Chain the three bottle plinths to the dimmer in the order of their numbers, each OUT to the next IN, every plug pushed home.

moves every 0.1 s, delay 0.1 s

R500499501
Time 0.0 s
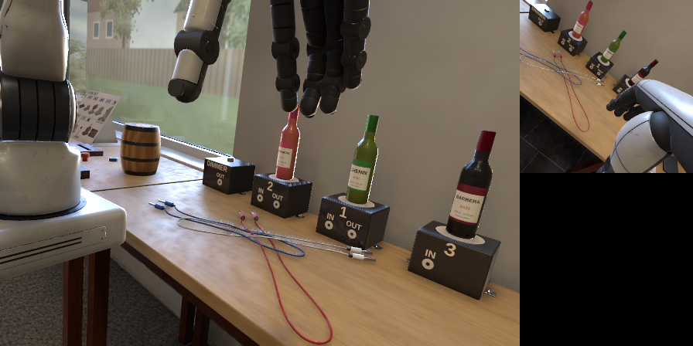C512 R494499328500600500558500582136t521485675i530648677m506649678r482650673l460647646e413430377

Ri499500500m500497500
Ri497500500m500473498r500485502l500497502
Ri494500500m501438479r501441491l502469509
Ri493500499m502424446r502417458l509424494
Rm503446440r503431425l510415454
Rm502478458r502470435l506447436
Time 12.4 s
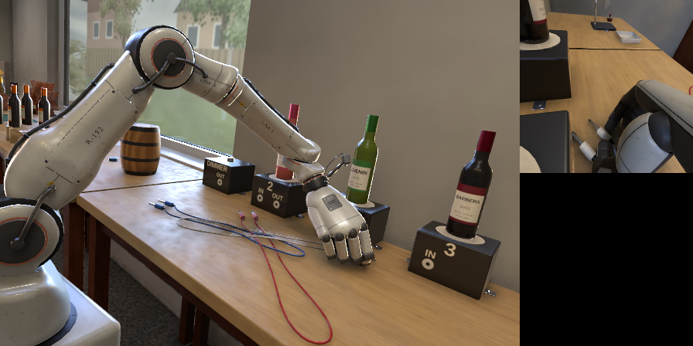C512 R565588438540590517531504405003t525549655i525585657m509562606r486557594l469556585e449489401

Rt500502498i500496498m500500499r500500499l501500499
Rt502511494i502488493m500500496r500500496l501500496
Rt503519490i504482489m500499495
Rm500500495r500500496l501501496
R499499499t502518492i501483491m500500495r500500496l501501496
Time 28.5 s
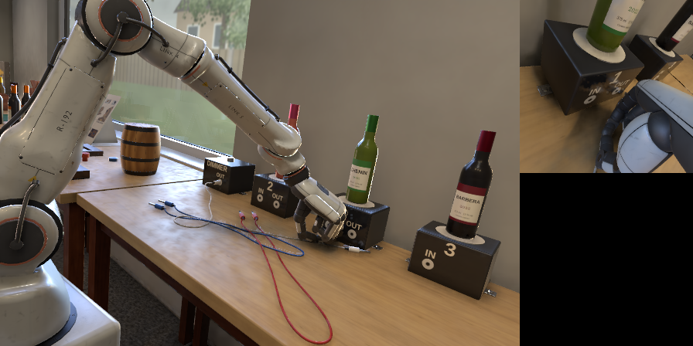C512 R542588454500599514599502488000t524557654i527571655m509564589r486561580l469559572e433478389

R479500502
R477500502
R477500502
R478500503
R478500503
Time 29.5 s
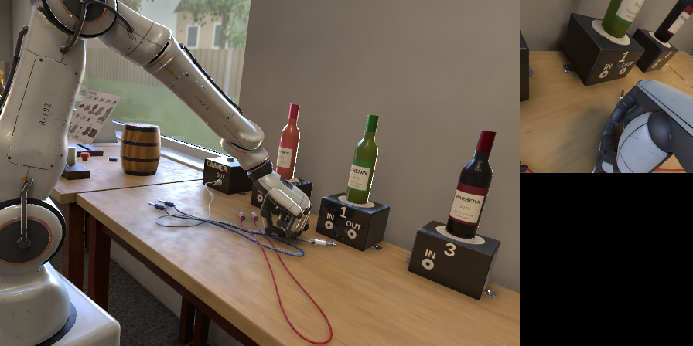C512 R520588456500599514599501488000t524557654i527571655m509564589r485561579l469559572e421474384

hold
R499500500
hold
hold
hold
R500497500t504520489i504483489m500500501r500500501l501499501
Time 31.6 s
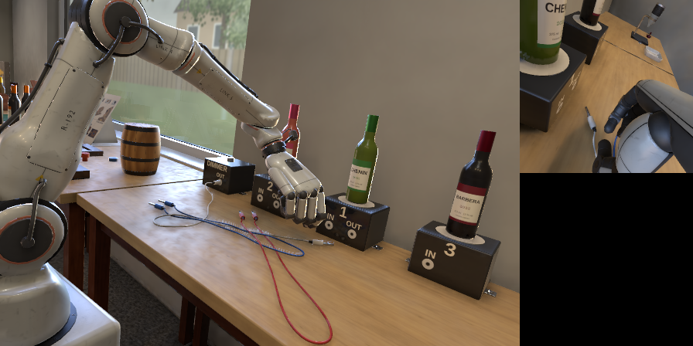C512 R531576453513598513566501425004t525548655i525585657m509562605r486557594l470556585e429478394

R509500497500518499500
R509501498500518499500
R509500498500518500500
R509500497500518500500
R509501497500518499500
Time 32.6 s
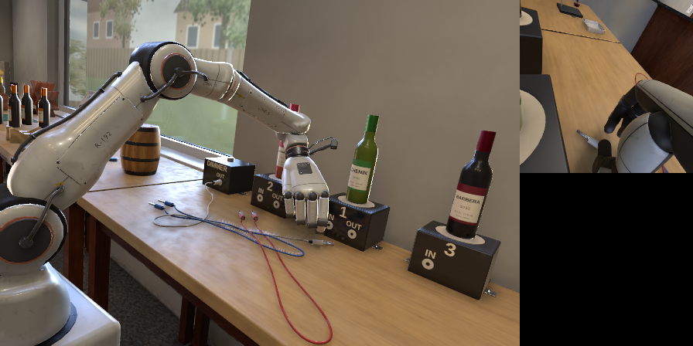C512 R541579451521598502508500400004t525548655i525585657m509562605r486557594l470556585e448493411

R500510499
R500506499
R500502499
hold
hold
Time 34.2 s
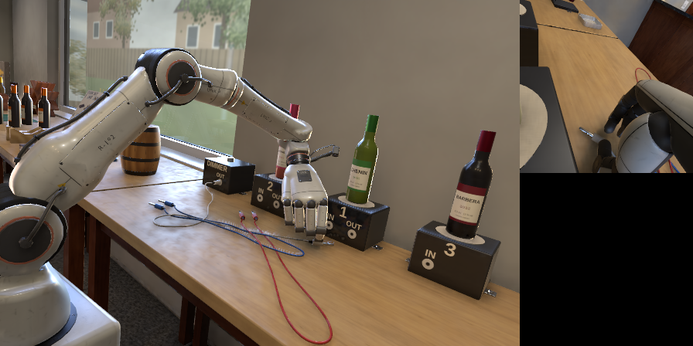C512 R541583451520598501506500400004t525548655i525585657m509562605r486557594l470556585e450496412

R499504500500499500500
R500503500
R500503500
R499504500
R499504500
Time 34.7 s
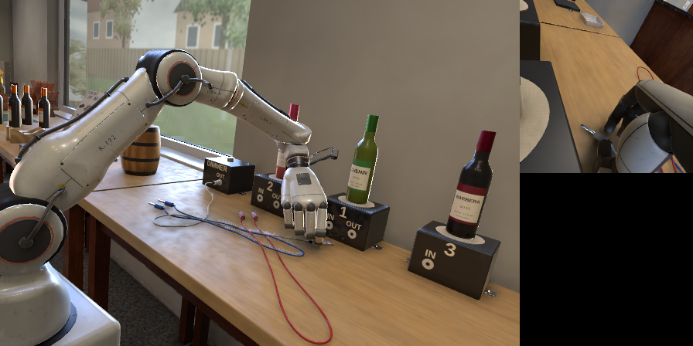C512 R541586451520598501506500400004t525548655i525585657m509562605r486557594l470556585e450496413

R499504499
R499504499
R500504499
R500503500501499499500
R500503500
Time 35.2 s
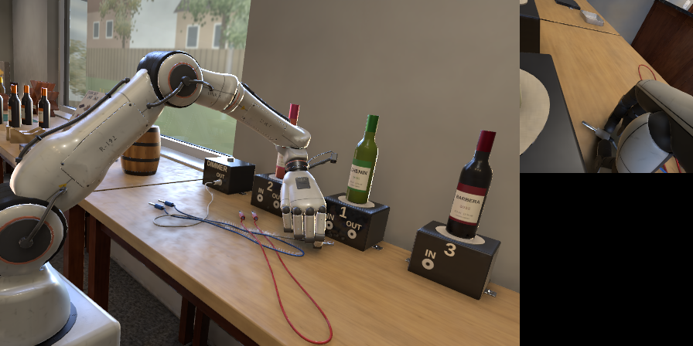C512 R541588451521598501507500400004t525548655i525585657m509562605r486557594l470556585e451497413

R499499499500500500500
hold
hold
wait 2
Ri500500499
Rt500503500i501496500
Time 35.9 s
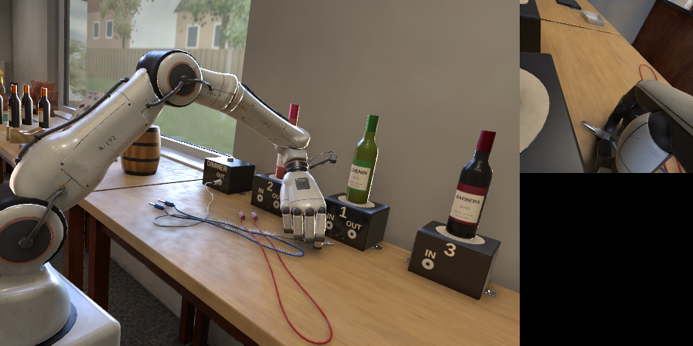C512 R541588451521598502507500400004t525548655i525585657m509562605r486557594l470556585e450496413

Rt500505500i501495500
hold
Rt500500499i500499499
Rt501508495i501491494m500500497r500500498l501500498
Rt502517491i503483490m500499495r500500496l501501496
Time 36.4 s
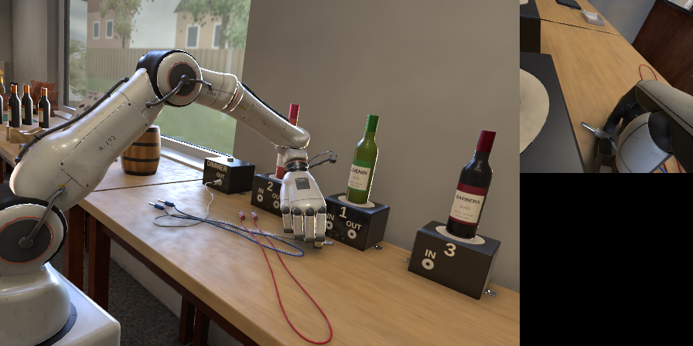C512 R541588451521598502507500400000t525551655i526582657m509562606r486557594l470556585e450496413

Rt503522489i504479488r500500496
Ri504481489m500500495r500500496l501501496
Rt504521489i504480489m500500495r500500496l501501497
Rt504521489m500500496r500501496l501501497
Rm500500496r500501496l500501497
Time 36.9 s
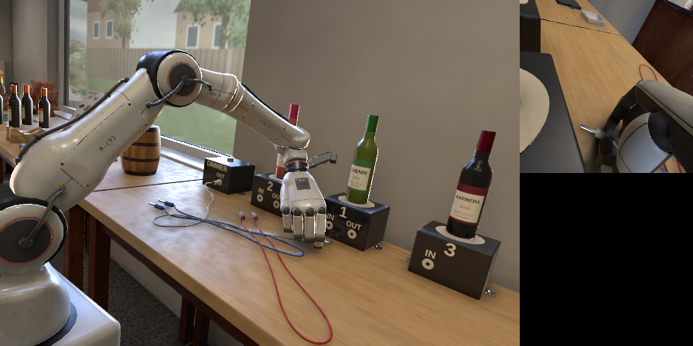C512 R541588451521598502507500400000t524553653i526580655m509562598r486557588l470557579e450496413

Rm500500496r500501496l500500497
R499496500m500500496r500501496l500501497
R499492500m500501496r500501496l500501497
R499487499500499500500
R498484498500496500500m500502498r499502498l500501498
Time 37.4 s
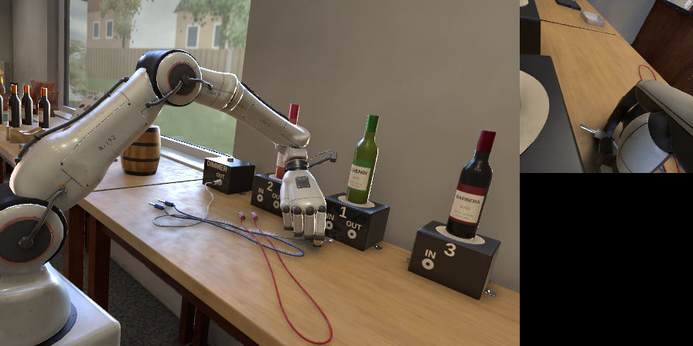C512 R541587452521598502507500400000t524553654i526579656m509562592r486558582l469559574e450496413

R496483497500493500500
R495485495500490500500
R494490494500486500500m500500499r500502499
R492493493500484500500
R491495493500483500500
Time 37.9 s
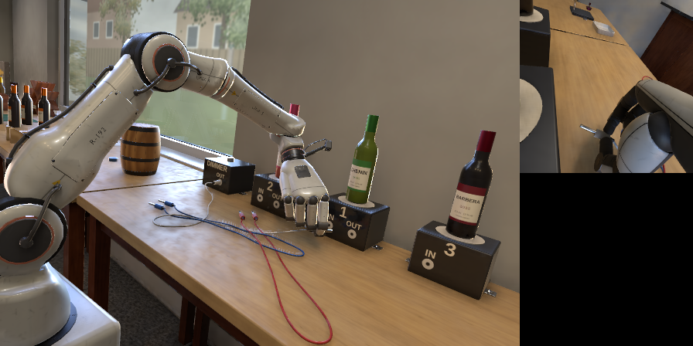C512 R539580450520598505523500403000t524553654i526579656m509564589r486560580l469560572e444489407

R492495493500482500500
R492497493500482500500
R491498493500483500500
R491500493500483499500
R492501494500484499500
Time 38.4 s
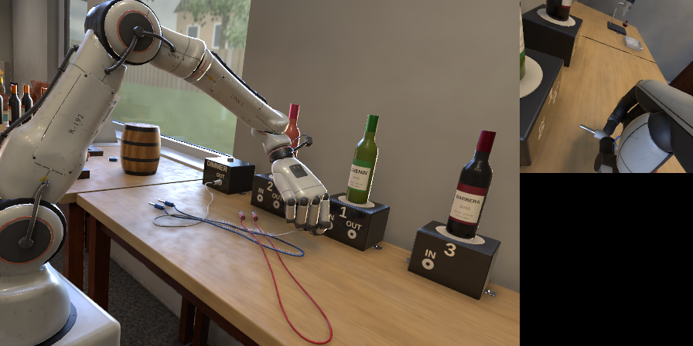C512 R535578447517598511554500416000t524553654i526579656m510564589r486561579l469560572e433480396

R494502495500487500500
R496503496500490500500
R497504497500494500500
R498503498
R499501499500499500500
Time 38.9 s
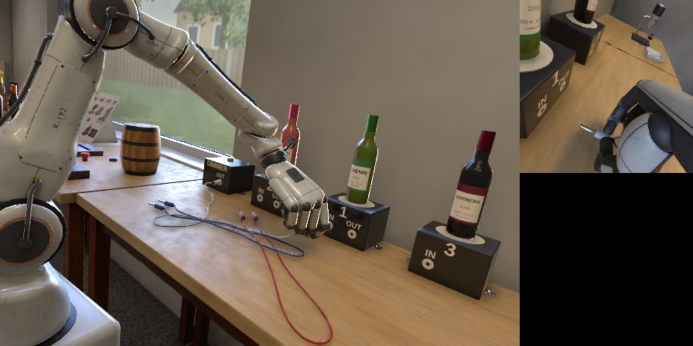C512 R532580445515598515571500430000t524553654i526579656m510564589r486561579l469560572e427477390

hold
hold
R500499500
R503499503500501500500
R506499506
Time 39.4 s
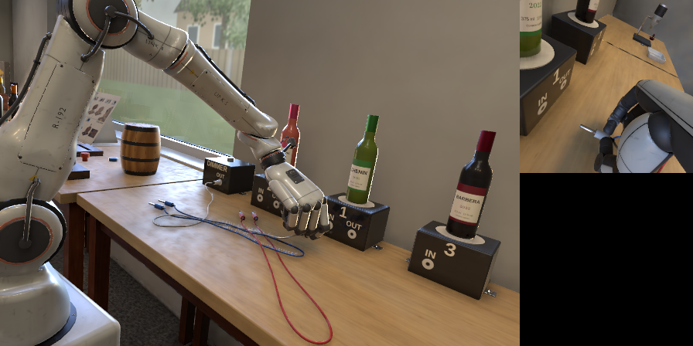C512 R532581445515598515572500430000t524553654i526579656m510564589r486561579l469560572e427477389

R512500513499502501500
R517500518499503502500
R519500520499503502500
R518500518499502501500
R514500514
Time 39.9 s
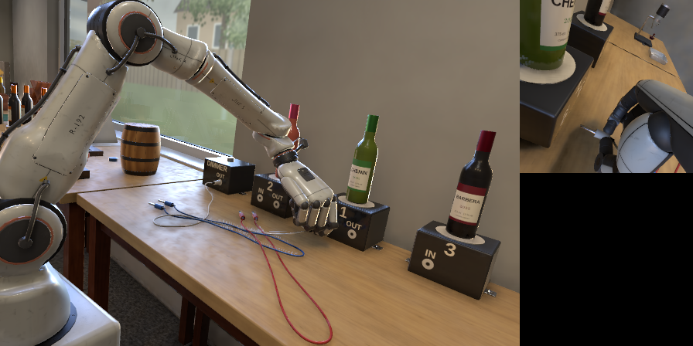C512 R540581454512598512568500427000t524553654i526579656m510564589r486561579l469560572e435481397

R511499510500501500500
R508498507
R506499506t505522488i504481489
R503499503
R502499501
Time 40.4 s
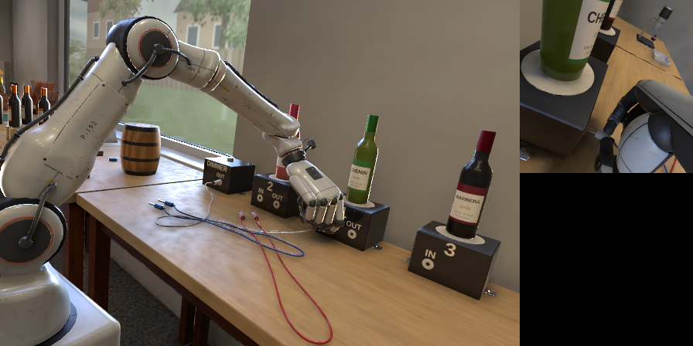C512 R544581459512599511568500426000t524553654i526579656m510564589r486561579l469560572e441486403

R501499500
hold
hold
R501499501
R502499502
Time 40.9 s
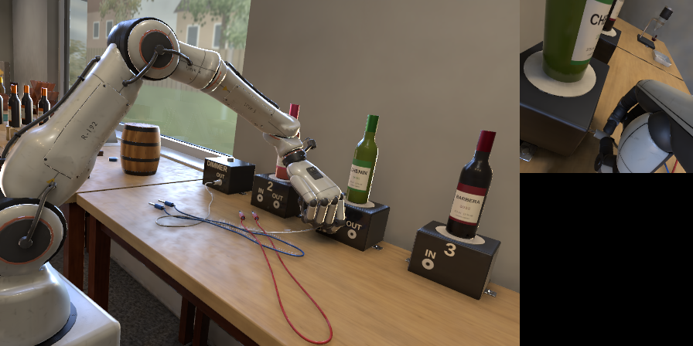C512 R545581459512599511568500426000t524553654i526579656m510564589r486561579l469560572e441486403

R502499503
R503499504
R505499506
R506498507
R506498507
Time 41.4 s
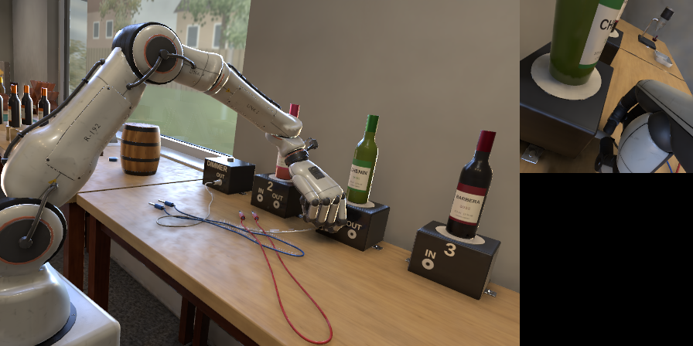C512 R547581461512599511567500426000t523553653i526580656m510564589r486561579l469560572e442487405

R506498507
R507498508
R507498508
R507498509
R507498508t505521489i504479487
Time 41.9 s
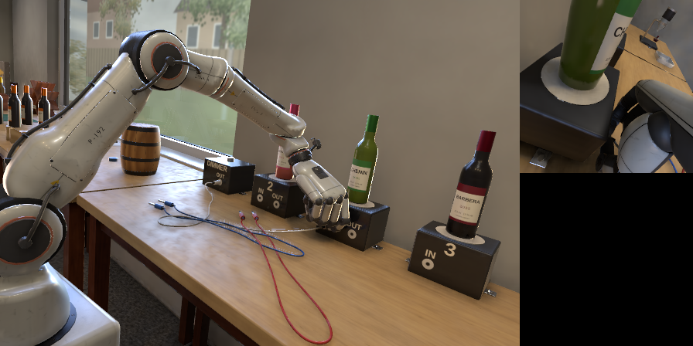C512 R549581464512599511567500426000t522554653i526580656m510564589r486561579l469560572e445490407

R507498509
R506498508
R505498507
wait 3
R503498504
R501499503t507515493i501484491
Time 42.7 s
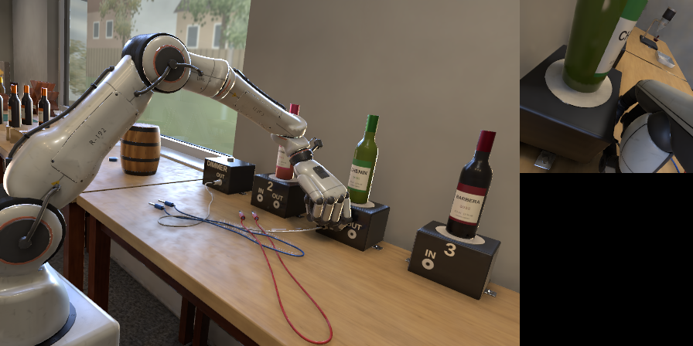C512 R550581465513599512567500425000t518554653i528580656m510564589r486561579l469560572e446491408

R500499502t502505498i500494497
R499499501t500499500i501500500
Ri501501500
Rt500498500i501501500
Rt501497500i501502500
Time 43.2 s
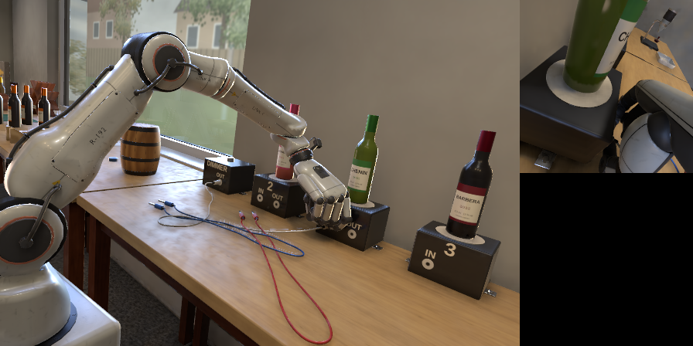C512 R550581465513598512567500426000t517553653i527582657m510564589r486561579l469560572e445490408

R499499499t501496500i501503499
R498497498t500497500
R497494497
R494491494t503499500i499501500m500499507r500499502l500499502
R490488490500499500500t504499501i498501500m500497510r500497509l501497508
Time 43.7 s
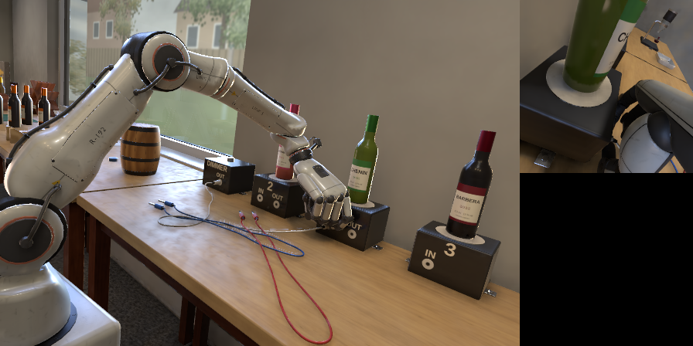C512 R549580465512599511568500426004t518549653i528585656m510564589r486561579l469560572e445490408

R485487488500497500500t505499501m499499512r500498506l501498505
R482487489500495500500m499500509r500496506l501498508
R480490494500492500500t502499501i499500501r500497505l501499506
R481493500500488500500m500500503
R482496505501484501500t501500500m500500502r500500503
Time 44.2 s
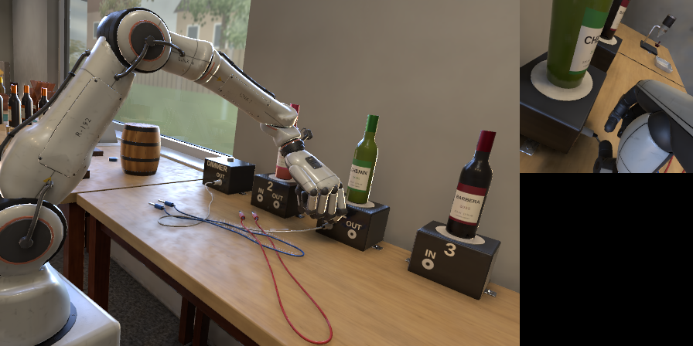C512 R542574460512598513573500432006t523547654i526586656m509562603r486556589l470556582e436483400

R482497508501482501500r500501502l500500501
R482497510501482500500r500501502
R483497511501482500500r500501502
R483497510501482500500
R483497509501482500500
